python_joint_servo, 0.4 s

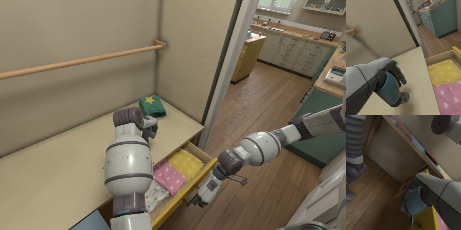R joints 21 47 -66 119 37 -42 -28, 311 -34 711, 18 0 -98, 4 100 1, 0, tips 21 49 153, 30 64 154, 6 62 154. L joints 40 22 -36 96 59 -73 -33, 646 -4 909, 3 -8 -100, -33 94 -9, 27, tips 21 -34 153, 30 -81 154, 6 -82 154. Torso joints 563. Base. Camera 226 414 1526, 46 -64 -61, -75 -65 12
right.servo_j([0.361, 0.817, -1.158, 2.082, 0.646, -0.740, -0.497])
right.gripper.move(0.000)
right.move_thumb(0.021, 0.049, 0.153)
right.move_index(0.030, 0.064, 0.154)
right.move_middle(0.006, 0.062, 0.154)
left.servo_j([0.692, 0.388, -0.623, 1.673, 1.035, -1.271, -0.575])
left.gripper.move(0.027)
left.move_thumb(0.021, -0.034, 0.153)
left.move_index(0.030, -0.081, 0.154)
left.move_middle(0.006, -0.082, 0.154)
torso.move(0.563)
base.move(0.000, 0.000, 0.000)

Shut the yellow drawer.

right.servo_j([0.421, 0.797, -1.154, 2.024, 0.703, -0.728, -0.537])
right.move_thumb(0.022, 0.051, 0.152)
right.move_index(0.030, 0.062, 0.154)
left.servo_j([0.691, 0.387, -0.624, 1.669, 1.037, -1.270, -0.577])
